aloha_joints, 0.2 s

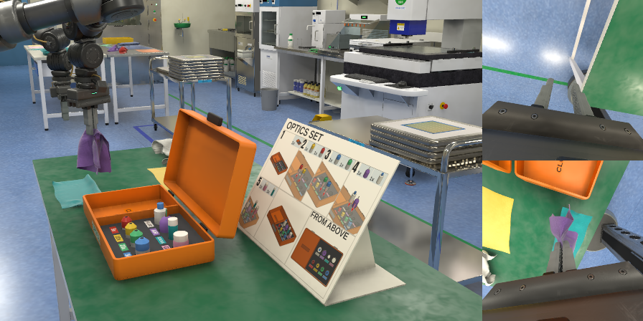R joints 113 48 -118 142 -71 0 84, 359 -300 203, 0 0 -100, -99 -13 0, 3. L joints 99 27 -119 87 -65 9 -52, 575 256 132, 0 0 -100, -37 -93 0, 36. Torso joints 786. Base. Camera -403 -1617 543, 69 67 -28, 69 -72 0
[1.719, 0.474, -2.076, 1.512, -1.141, 0.156, -0.914, 0.32, 1.966, 0.832, -2.065, 2.484, -1.241, 0.007, 1.461, 0.03, 0.786, 0.000, 0.000, 0.000]

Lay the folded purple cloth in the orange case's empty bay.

[1.720, 0.474, -2.076, 1.513, -1.142, 0.156, -0.913, 0.32, 2.055, 0.966, -2.166, 2.507, -1.245, 0.012, 1.482, 0.04, 0.786, 0.000, 0.000, 0.000]
